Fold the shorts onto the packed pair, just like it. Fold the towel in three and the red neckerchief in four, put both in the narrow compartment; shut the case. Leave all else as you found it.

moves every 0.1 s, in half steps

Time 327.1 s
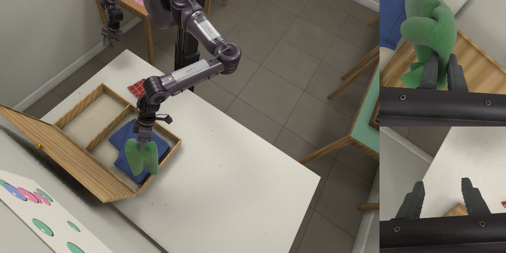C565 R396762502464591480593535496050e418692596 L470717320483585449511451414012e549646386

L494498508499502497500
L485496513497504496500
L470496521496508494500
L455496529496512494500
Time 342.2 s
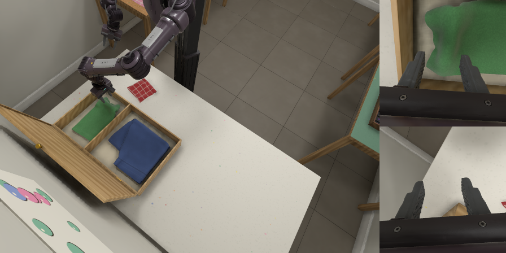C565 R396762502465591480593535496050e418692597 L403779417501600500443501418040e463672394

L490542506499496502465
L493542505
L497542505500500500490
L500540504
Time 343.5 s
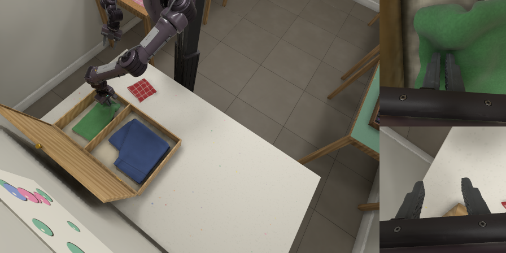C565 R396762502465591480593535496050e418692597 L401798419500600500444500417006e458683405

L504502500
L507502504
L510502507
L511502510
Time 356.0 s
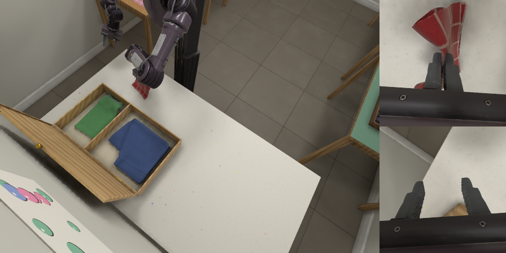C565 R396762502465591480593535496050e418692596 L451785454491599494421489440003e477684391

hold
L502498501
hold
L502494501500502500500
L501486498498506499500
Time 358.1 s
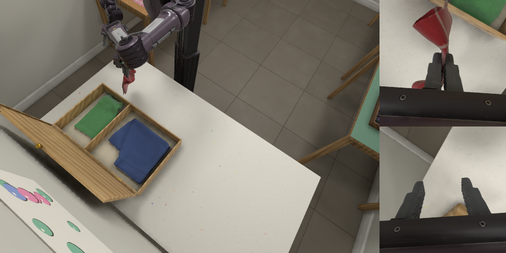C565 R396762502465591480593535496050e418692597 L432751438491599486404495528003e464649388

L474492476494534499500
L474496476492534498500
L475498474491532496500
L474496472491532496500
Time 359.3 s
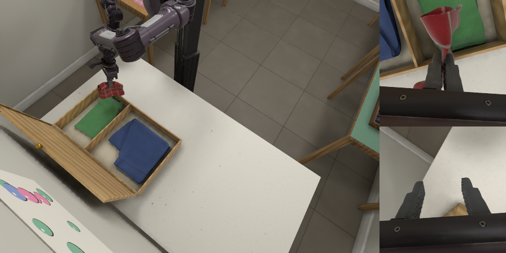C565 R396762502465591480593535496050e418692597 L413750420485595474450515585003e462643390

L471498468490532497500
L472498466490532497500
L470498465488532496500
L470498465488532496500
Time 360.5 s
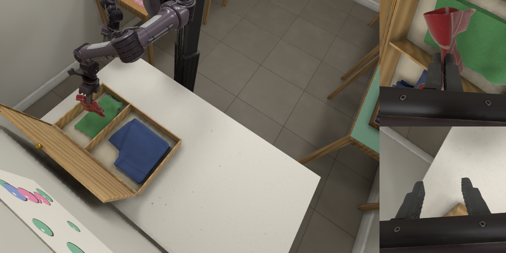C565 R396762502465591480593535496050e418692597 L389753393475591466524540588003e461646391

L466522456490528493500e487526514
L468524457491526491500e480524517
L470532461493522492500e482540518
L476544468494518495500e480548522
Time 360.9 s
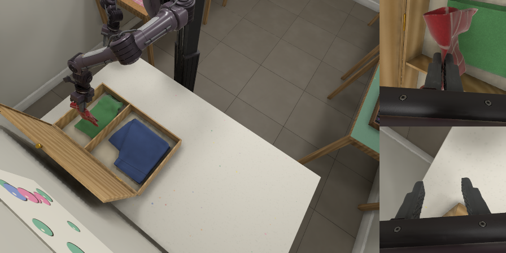C565 R396762502465591480593535496050e418692597 L381759383475590465543543579003e457652394

L483544476497512496500
L489530486498508499500
L495514491
L501504498
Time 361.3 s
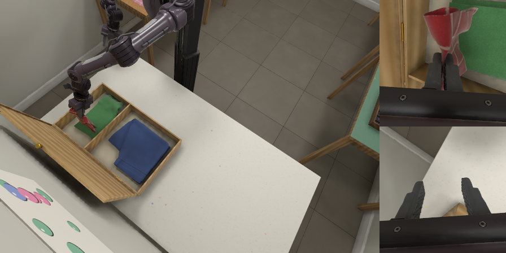C565 R396762502465591480593535496050e418692597 L377767379474590465549544575003e455658397

hold
hold
hold
L498500495
L495502488499500497500e497518510
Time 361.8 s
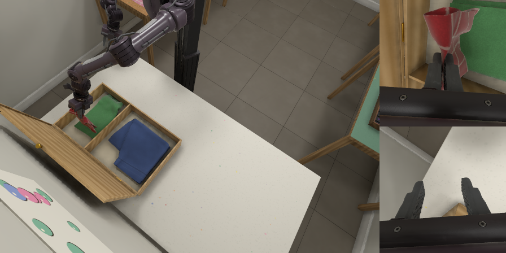C565 R396762502465591480593535496050e418692597 L377767379474590464549544575003e455658397

L490506479e492526516
L488510474498500499500e488528521
L486512478496500500500
L492514485
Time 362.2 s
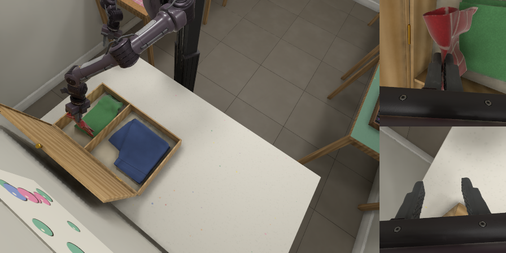C565 R396762502465591480593535496050e418692597 L374769374475590463550544575003e453664401

L501516498497502501500
L509516509
L518516518496500503500
L522516524
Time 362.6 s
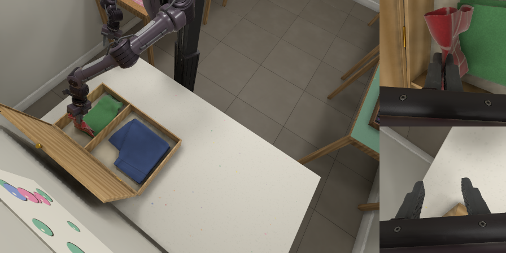C565 R396762502465591480593535496050e418692597 L375774375474589461550546574003e453666401

L523516527497500501500
L522516524497500501500
L522516524
L520516523499500502500
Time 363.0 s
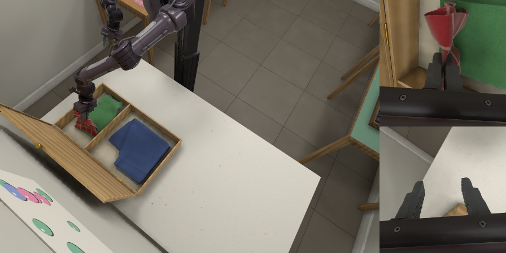C565 R396762502465591480593535496050e418692597 L379778381474588460549548573003e454667400

L520518523
L520520523497500501500
L518522522
L516524521
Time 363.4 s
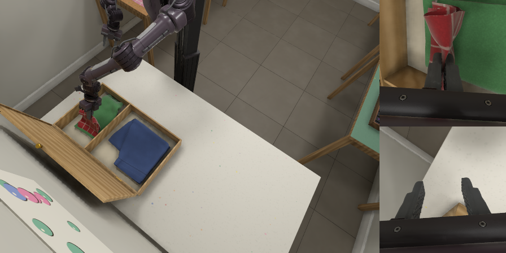C565 R396762502465591480593535496050e418692597 L383782386473587459549549572003e455669401

L517524520499500502500
L517524520
L515524519
L515524519
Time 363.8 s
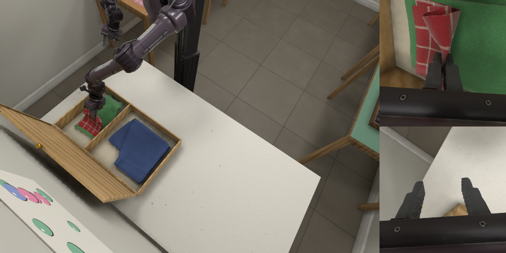C565 R396762502465591480593535496050e418692597 L386788390473587458548550572003e455673402

L514522516
L512518512
L509514509
L506508505
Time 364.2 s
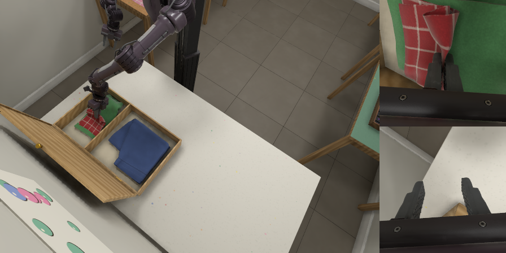C565 R396762502465591480593535496050e418692597 L388793393473587458548550572003e455676404

hold
hold
hold
L505498504
L506498510
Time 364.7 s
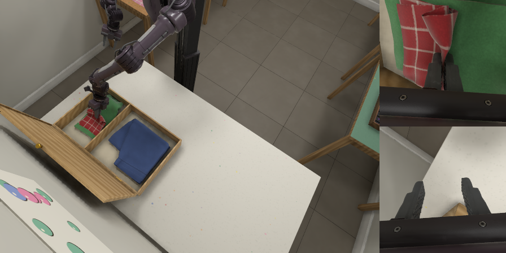C565 R396762502465591480593535496050e418692597 L388793394473587458548550572003e455676404

L511498514
L512496517
L508496515
L507498512
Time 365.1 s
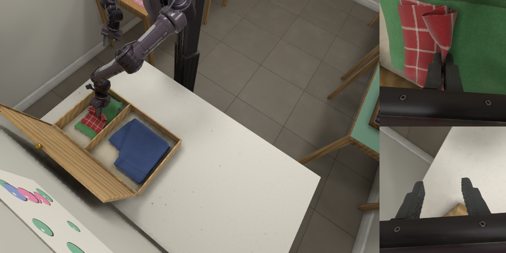C565 R396762502465591480593535496050e418692597 L390793397473587458548550572003e455676403

hold
hold
hold
hold
L503498499499502502510
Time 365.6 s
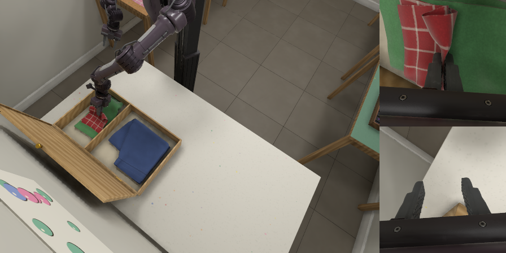C565 R396762502465591480593535496050e418692597 L390793398473587458548550572003e455676403

L503498499499502502504
L504498500500500500512
hold
L504496502500500500526
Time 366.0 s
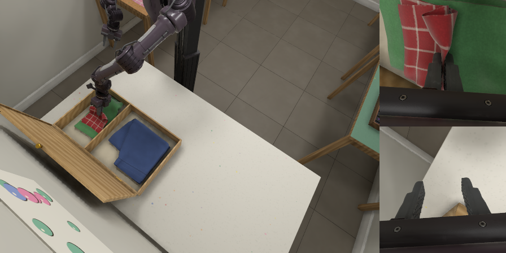C565 R396762502465591480593535496050e418692597 L391793398472587458548550572003e456676403

L504492502
L504490502500500500540
L505490503503500499533
L508490506503500499528
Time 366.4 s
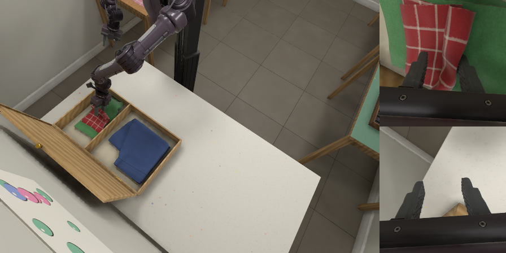C565 R396762502465591480593535496050e418692597 L391791399473587459548549572047e456675402

L509488509
L510486512503500499504
L513482515505500498500
L515480519506500496500
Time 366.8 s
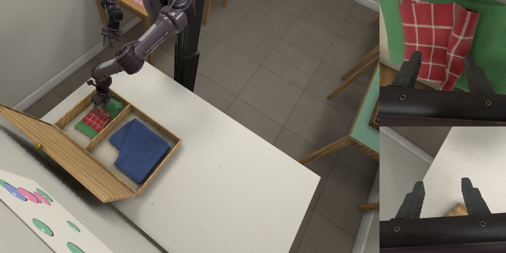C565 R396762502465591480593535496050e418692597 L393788402474589462549546574057e457672400

L516474517504500495500
L514466516504500495500
L514450513504500497500
L514440512504500497503
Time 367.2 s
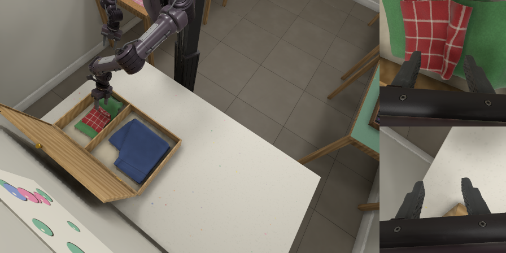C565 R396762502465591480593535496050e418692597 L396779405476590465550543575057e458667396

L513434509
L513436506503500499500
L510450503
L506470501
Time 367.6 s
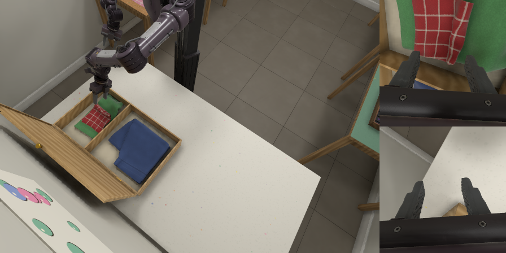C565 R396762502465591480593535496050e418692597 L398767406476591466551541576060e462660391

L504486502
hold
hold
hold
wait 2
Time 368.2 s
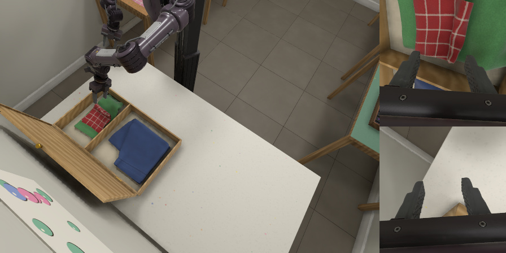C565 R396762502465591480593535496050e418692597 L398766406477591466551541576060e462659391

L501500498502496501500
L501502498504492502500
L500504496507484504500
L499504493509478504503
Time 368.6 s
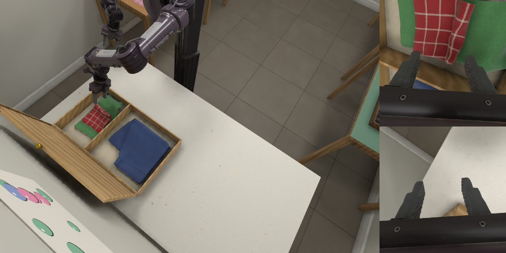C565 R396762502465591480593535496050e418692597 L397766406478592467545539580060e462660391

L499506493510472507500
L498510495512468508500
L499510493513468506500
L499510493513468506500
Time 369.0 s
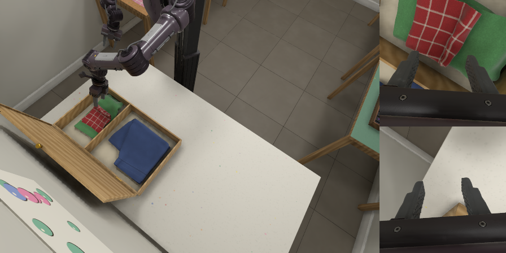C565 R396762502465591480593535496050e418692597 L397769404481594471523534591063e463663390

L499510493512468508500
L498512495512468508503
L498512495511468505500
L500512496511470505500
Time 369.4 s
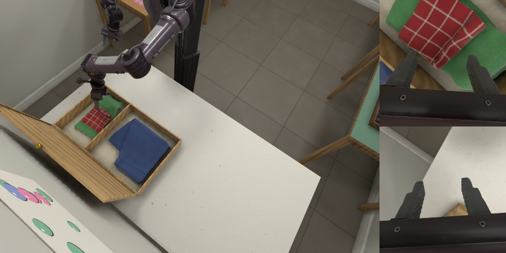C565 R396762502465591480593535496050e418692597 L396771403483595474497526597066e465667391

L499512497510470507500
L500512496510468507500
L500512496509468504500
L500514496509470504500
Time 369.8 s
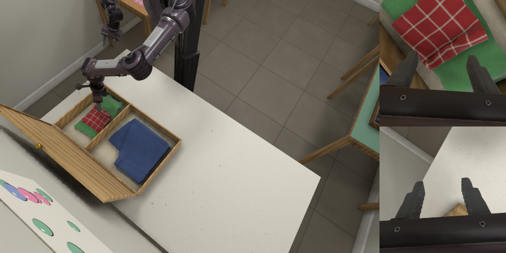C565 R396762502465591480593535496050e418692597 L395775402485596478473518595066e466670391

L499514497509470504500
L499514497510468503503
L501516498510466503500
L501516498510466503500
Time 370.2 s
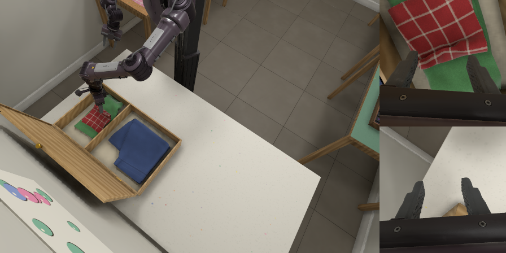C565 R396762502465591480593535496050e418692597 L395778401487597481449510586066e466674393

L501516498510468503500
L501516498508470502500
L501520498508472502500
L500520500508474502500
